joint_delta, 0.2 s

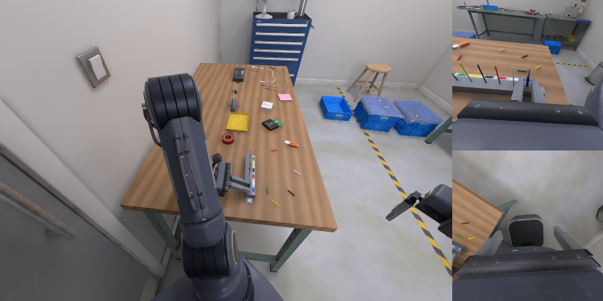R joints -34 27 -3 80 -16 84 34, 443 -49 991, 0 0 -100, 0 -100 0, 110. L joints 56 14 -23 130 59 78 16, 283 335 839, 71 -60 -36, -64 -77 0, 15. Torso joints 381. Camera 17 69 1397, 39 58 -71, 83 -56 0

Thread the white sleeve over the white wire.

R500499500501500500500500 L482445501498475499554500
